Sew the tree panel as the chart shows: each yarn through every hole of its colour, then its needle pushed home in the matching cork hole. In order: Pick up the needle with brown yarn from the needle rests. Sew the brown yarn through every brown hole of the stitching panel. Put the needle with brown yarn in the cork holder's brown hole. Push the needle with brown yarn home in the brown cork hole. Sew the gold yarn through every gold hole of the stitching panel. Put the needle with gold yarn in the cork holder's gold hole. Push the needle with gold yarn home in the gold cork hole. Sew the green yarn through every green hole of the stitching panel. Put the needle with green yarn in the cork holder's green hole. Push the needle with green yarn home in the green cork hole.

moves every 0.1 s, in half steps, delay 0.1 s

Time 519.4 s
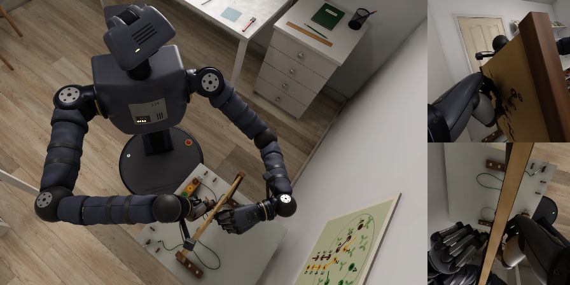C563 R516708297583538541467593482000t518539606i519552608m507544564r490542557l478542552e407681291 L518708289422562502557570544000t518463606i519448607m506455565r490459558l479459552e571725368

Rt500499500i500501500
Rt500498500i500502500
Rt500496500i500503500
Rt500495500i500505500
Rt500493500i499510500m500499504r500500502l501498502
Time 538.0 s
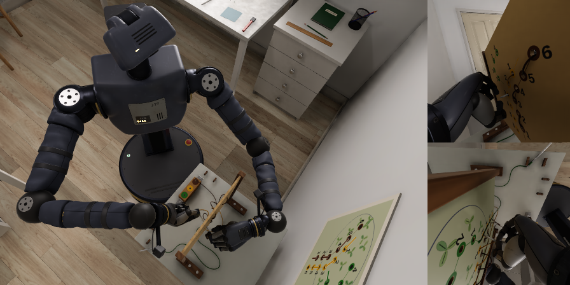C563 R507720292593522530479598494000t517537606i519551608m506544565r490543557l478541552e389694292 L513721277421561501554570546008t517469606i518437607m506457574r490460566l479461560e564729361

R504500494
R500498500498500500500
hold
R500500500
hold
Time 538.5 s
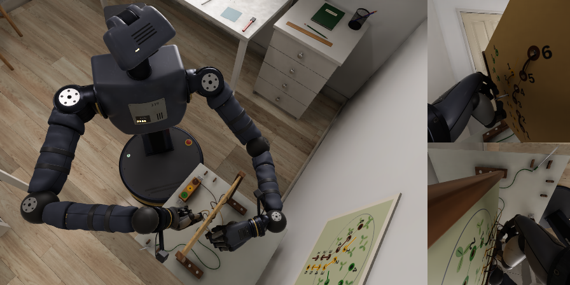C563 R508720290593522530479598493000t517537606i519551608m506544565r490543557l478541552e391694291 L513721277421561501554570546008t517469606i518437607m506457574r490460566l479461560e564729361

hold
hold
hold
hold
hold
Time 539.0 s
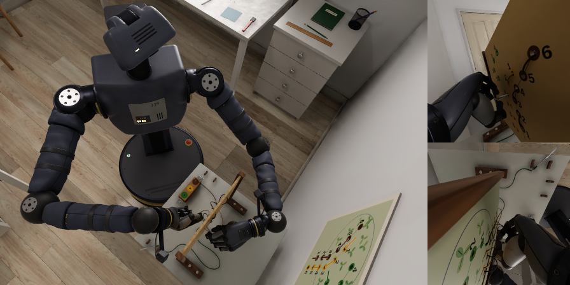C563 R508720290593522530479598493000t517537606i519551608m506544565r490543557l478541552e391694291 L514721277421561501554570546008t517469606i518437607m506457574r490460566l479461560e564729361

hold
hold
hold
hold
hold
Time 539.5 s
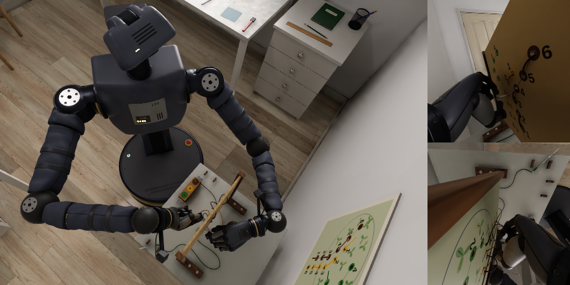C563 R508720290593522530479598493000t517537606i519551608m506544565r490543557l478541552e391694291 L513721277421561501554570546008t517469606i518437607m506457574r490460566l479461560e564729361

hold
L500498500t500495500i500504500
L500498498
Li501505500
Li501505500
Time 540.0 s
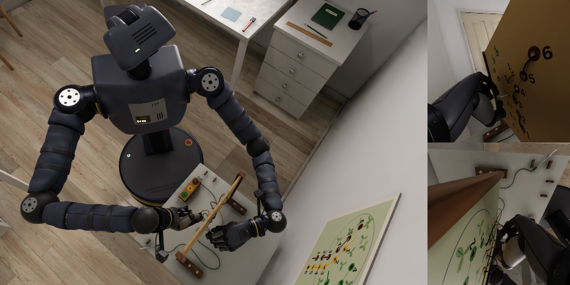C563 R508720290593522529479598493000t517537606i519551608m506544565r490543557l478541552e391694291 L514721277421561501554570546003t517466606i518440608m506457574r490460566l479461560e564729361

Lt500499500i501505500
Lt500499500i500505500
Lt500498500i500505500
Lt500497500
Lt500497500
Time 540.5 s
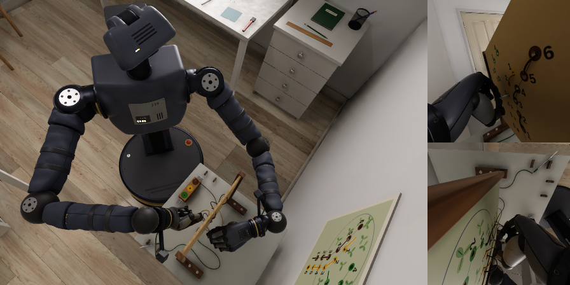C563 R508720290593522529479598493000t517537606i519551608m506544565r490543557l478541552e391694291 L514721277421561501554570546000t518463606i519447608m506457574r490460566l479461560e563729361

Lt500499500i500501500
Lt500499499i500503498r500500499l500500499
Lt500497498i501505497m500500497r500500497l500500497
Ll501500497
Lm500500497r500500497
